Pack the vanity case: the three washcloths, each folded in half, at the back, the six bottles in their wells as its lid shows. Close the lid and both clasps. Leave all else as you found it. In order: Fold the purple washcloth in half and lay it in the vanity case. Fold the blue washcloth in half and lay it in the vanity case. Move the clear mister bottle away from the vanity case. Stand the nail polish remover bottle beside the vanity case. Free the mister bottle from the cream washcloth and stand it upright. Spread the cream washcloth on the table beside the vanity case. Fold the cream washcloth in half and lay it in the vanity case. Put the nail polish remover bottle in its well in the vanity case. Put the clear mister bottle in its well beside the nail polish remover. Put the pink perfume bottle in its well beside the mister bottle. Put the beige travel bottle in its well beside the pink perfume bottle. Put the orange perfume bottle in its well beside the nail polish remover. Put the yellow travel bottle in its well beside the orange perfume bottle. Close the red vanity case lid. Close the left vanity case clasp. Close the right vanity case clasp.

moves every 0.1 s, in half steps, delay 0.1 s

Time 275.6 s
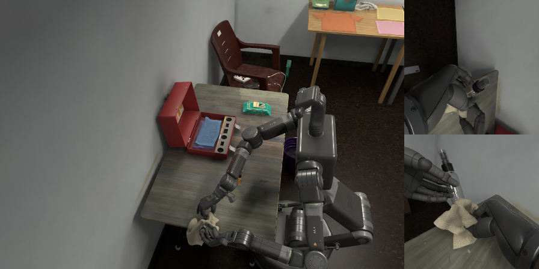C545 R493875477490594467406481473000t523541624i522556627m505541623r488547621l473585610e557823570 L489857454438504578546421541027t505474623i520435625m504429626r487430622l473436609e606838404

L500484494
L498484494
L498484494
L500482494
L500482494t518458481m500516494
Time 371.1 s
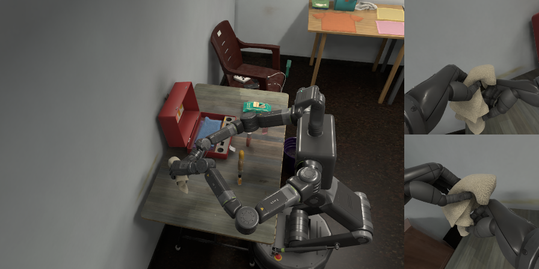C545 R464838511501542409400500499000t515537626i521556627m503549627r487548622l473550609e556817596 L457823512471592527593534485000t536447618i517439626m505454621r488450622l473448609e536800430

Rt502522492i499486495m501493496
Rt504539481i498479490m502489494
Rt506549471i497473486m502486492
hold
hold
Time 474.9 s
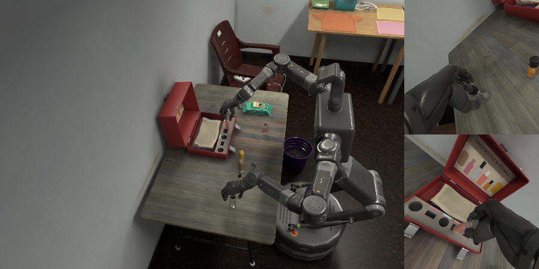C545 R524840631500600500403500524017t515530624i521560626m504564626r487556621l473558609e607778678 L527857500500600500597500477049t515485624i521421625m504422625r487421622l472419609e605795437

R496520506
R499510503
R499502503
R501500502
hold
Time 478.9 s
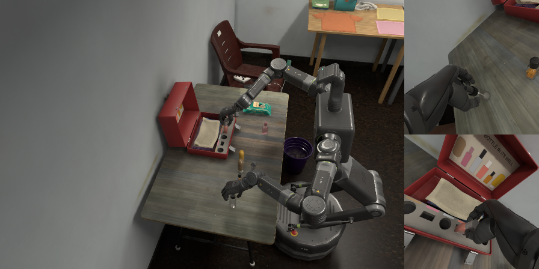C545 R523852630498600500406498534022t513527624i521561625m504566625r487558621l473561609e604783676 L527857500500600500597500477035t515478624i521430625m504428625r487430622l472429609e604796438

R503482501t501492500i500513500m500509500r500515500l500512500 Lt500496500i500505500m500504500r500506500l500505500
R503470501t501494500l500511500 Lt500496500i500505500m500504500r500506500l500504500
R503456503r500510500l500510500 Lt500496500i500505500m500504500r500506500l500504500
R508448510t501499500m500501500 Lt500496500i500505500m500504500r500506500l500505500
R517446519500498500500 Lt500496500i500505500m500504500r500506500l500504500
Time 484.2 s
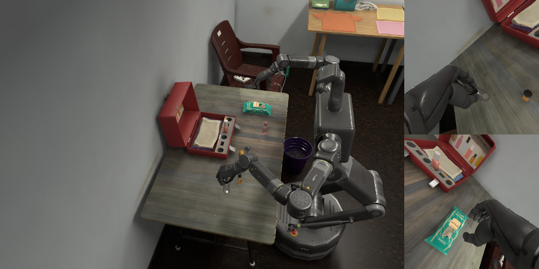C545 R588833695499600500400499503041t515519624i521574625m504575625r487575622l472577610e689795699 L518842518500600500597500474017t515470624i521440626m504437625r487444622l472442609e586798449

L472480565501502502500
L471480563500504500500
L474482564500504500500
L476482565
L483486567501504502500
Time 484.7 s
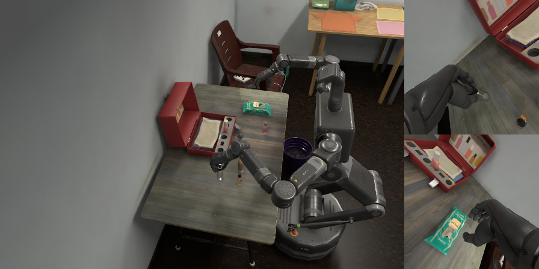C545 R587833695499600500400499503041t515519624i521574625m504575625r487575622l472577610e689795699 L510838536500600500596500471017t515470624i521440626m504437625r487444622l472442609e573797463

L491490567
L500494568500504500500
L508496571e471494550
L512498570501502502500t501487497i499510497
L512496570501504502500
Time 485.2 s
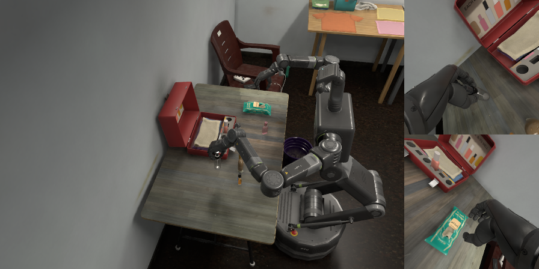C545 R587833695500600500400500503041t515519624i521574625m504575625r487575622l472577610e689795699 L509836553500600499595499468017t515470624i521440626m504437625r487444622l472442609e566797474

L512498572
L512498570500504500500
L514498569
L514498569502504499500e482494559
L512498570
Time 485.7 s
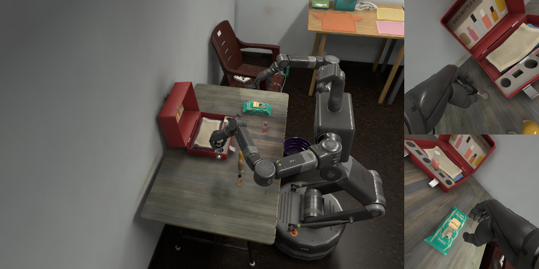C545 R587833695500600500400500503041t515519624i521574625m504575625r487575622l472577610e689795699 L512836573500600499594500465017t515470624i521440626m504437625r487444622l472442609e560797489

L512498570501504502500
L512498570501504502500
L512498570500504500500
L514498569500504500500
L514498571
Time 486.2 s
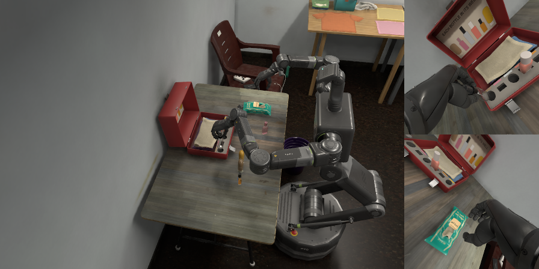C545 R587833695500600500400500503041t515519624i521574625m504575625r487575622l472577610e689795699 L515837594500600499592499462017t515470625i521440626m504437625r487444622l472442609e557797509

L514500569501502502500e500492568
L516502571
L519506567
L519510561
L514516546
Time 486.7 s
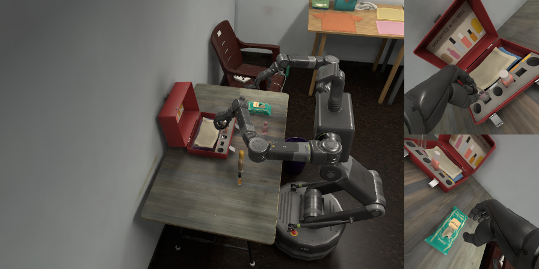C545 R587833695500600500400500503041t515519624i521574625m504575625r487575622l472577610e689795699 L518838613500600499592500461017t515470625i521440626m504437625r487444622l472442609e558797527

L510522528
L505520513
L504514505
hold
L502500499
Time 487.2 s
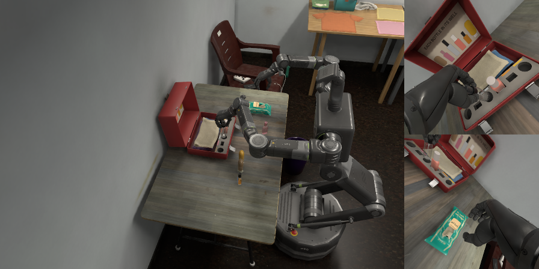C545 R587833695500600500400500503041t515519624i521574625m504575625r487575622l472577610e689795699 L520843619500600499592500461017t515470625i521440626m504437625r487444622l472442609e559799531

hold
hold
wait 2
L502496495
hold
hold
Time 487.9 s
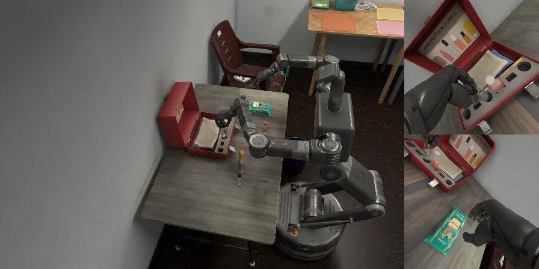C545 R587833695499600500400500503041t515519624i521574625m504575625r487575622l472577610e689795699 L520843619500600499592500461017t515470625i521440626m504437625r487444622l472442609e559799531

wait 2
L503500497502500499500
L503500497504500499500
L503502497
L504502499502500499500
L504502499504500499500
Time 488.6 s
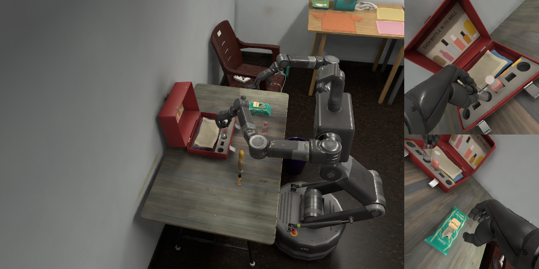C545 R587833695499600500400500503041t515519624i521574625m504575625r487575622l472577610e689795699 L521844619500600501592500461017t515470625i521440626m504437625r487444622l472442609e559800530

L503502497
L501504496
L501506497
L501508497
L502508499
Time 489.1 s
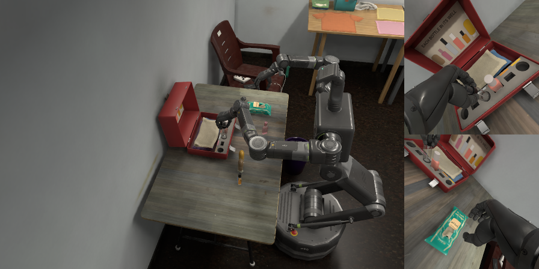C545 R587833695499600500400499503041t515519624i521574625m504575625r487575622l472577610e689795699 L521845619501600503592500461017t515470625i521440626m504437625r487444622l472442609e559801529

L501508497
L501508497
L501508497e500498500
L501506497
L501506497
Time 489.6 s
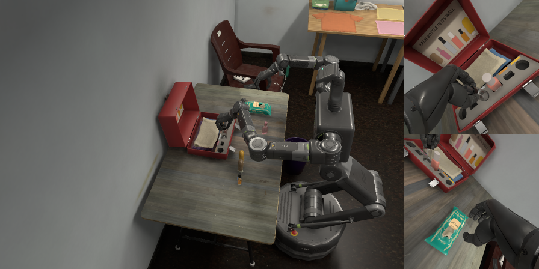C545 R587833695500600500400500503041t515519624i521574625m504575625r487575622l472577610e689795699 L521848619501600503592500461017t515470625i521440626m504437625r487444622l472442609e559802529

L501508497
L501508497
L501506497
L502506499t501486496i499511496m501503499
L501506497
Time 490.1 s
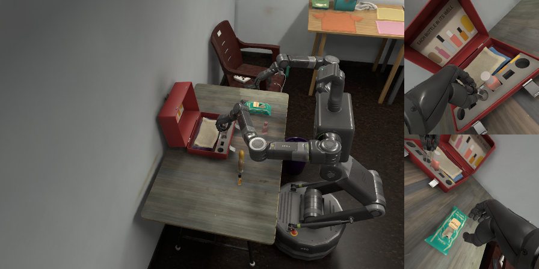C545 R587833695499600500400499503041t515519624i521574625m504575625r487575622l472577610e689795699 L521850619501600503592500461017t515470624i521440626m504437625r487444622l472442609e559803529

L501498497
hold
hold
L501498497
hold
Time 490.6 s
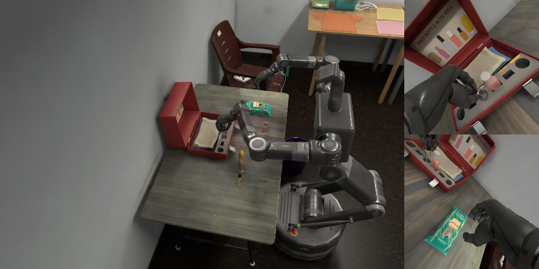C545 R587833695500600500400500503041t515519624i521574625m504575625r487575622l472577610e689795699 L521850619501600503592500461017t515471624i521440626m504436625r487444622l472442609e559803529

hold
Lt501489497i499508497m500503500
Lt500496499i500503499m500501500
Lt500501500i500499500m500499500
Lt500501500i500499500r500498500l500498500
Lt500501500i500499500m500498500r500497500l500497500
Lt500502500i500498500m500497500r500497500l500497500
Lt500505500i500494500m500495500r500494500l500494500
Lt501509500i500487500m500490500r500489499l501488501
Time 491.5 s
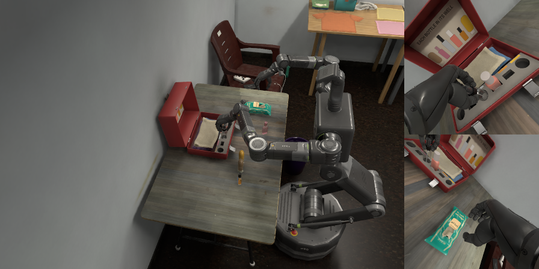C545 R587833695499600500400500503041t515519624i521574625m504575625r487575622l472577610e689795699 L521851619501600503592500461026t514475625i521436626m504432625r487440622l472438609e559803529

Lt501509500i500487500m500490500r500484500l500486501
Lm500494500r500486500l500488500
Ll500493499
hold
hold
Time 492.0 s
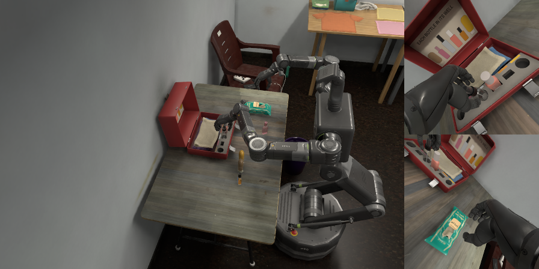C545 R587833695499600500400499503041t515519624i521574625m504575625r487575622l472577610e689795699 L521851619501600503592500461045t515483625i521423626m504423625r487423622l473421609e559803529

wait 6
L501492497
L501484497
L501472497
L504460499
L506448498
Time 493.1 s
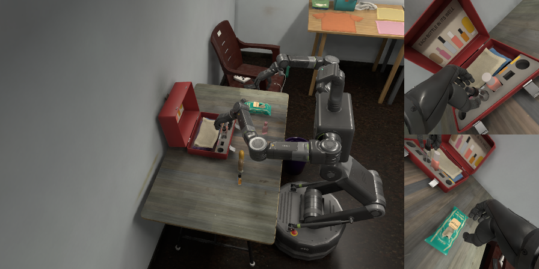C545 R587833695500600500400500503041t515519624i521574625m504575625r487575622l472577610e689795699 L521848619501600503592500461045t515483625i521423626m504423625r487423622l473421609e559802529

L511442501501502502500
L526452502501510502500
L542466506500518500500
L558480509498524501500e498486494
L570488512498528501500
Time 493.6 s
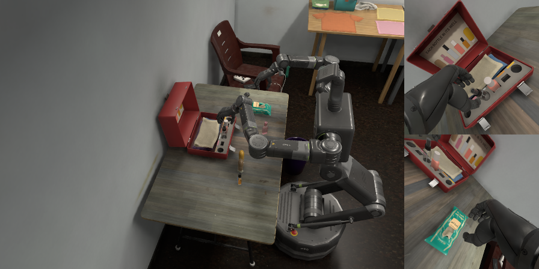C545 R587833695499600500400499503041t515519624i521574625m504575625r487575622l472577610e689795699 L526836620500600503589501454045t515483625i521423626m504423625r487423622l473421609e558797528

L574494512498528501500
L574494512498528501500
L572494513498528501500
L572496513498528501500
L573502515500528500500
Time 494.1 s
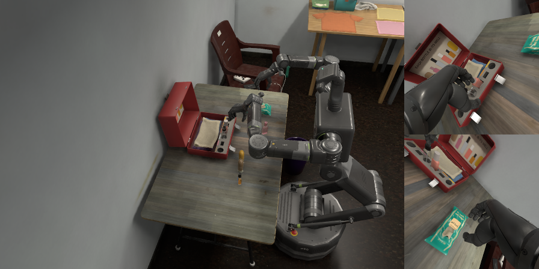C545 R587833695499600500400500503041t515519624i521574625m504575625r487575622l472577610e689795699 L546834624499600501573501431045t515483625i521423626m504423625r487423622l473421609e558796528

L571508516500526500500e503502514
L569514516499524498500
L568518519500522500500
L568522519500522500500
L568522519500522500500
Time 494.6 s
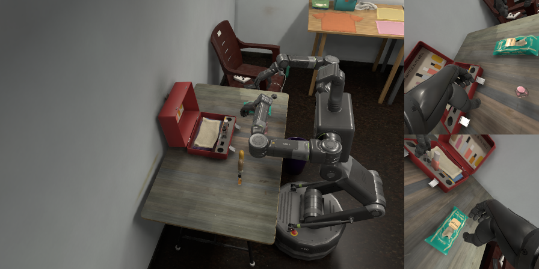C545 R587833695500600500400500503041t515519624i521574625m504575625r487575622l472577610e689795699 L565838629499600500555501417045t515483625i521423626m504423625r487423622l473421609e559799532

L565520518500522500500
L567520517500522500500
L565524516500522500500
L560528515500522500500e511514526
L544540512500514500500e511520519
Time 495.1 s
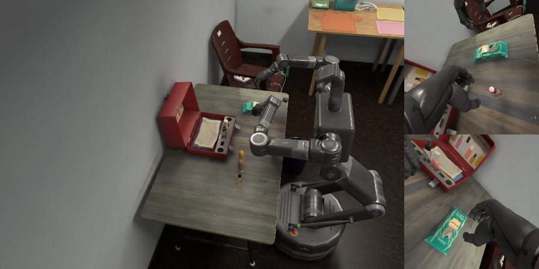C545 R588833695499600500400499503041t515519624i521574625m504575625r487575622l472577610e689795699 L581844634499600500539501408045t515483625i521423626m504423625r487423622l473421609e561803537

L528554507e511530513
L513564502e510538505
L506566500e509538501
L502558499
L499546498e509540497
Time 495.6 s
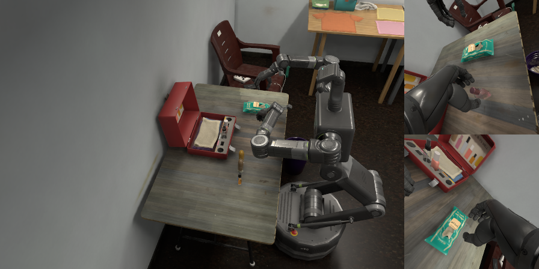C545 R588833695500600500400500503041t515519624i521574625m504575625r487575622l472577610e689795699 L588860636499600500533500406045t515483625i521423626m504423625r487423622l473421609e564812540

L501530497e511540496
L501518497e511532496
L499508498e506518500
hold
hold
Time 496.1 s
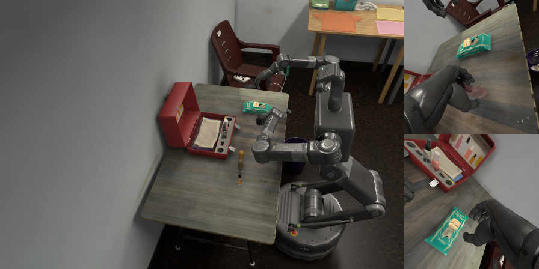C545 R588833695499600500400500503041t515519624i521574625m504575625r487575622l472577610e689795699 L588867636499600500533500406045t515483625i521423626m504423625r487423622l473421609e566819539

hold
Lt500496500i500504500m500502500r500502500l500503500
Lt500493500i500506500m500505500r500505500l500505500
Li500506500r500505500l500505500
Lt500495500i500507500m500505500r500505500l500505500
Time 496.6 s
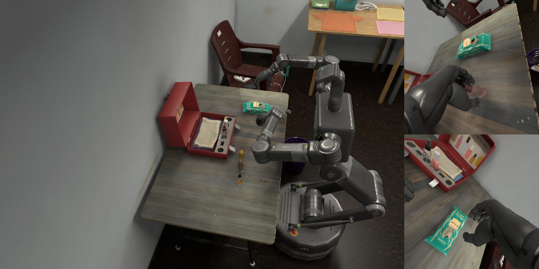C545 R588833695499600500400499503041t515519624i521574625m504575625r487575622l472577610e689795699 L587867636499600500533500406035t515478625i521429626m504427625r487427622l473425609e566819539

Lt500495500i500507500m500505500r500505500l500505500
Li500507500m500505500r500505500l500505500
Lt500495500i500507500m500505500r500505500l500505500
Lt500495500i500507500m500505500r500505500l500505500
Lt500495500i500507499m500505500r500506500l500505500
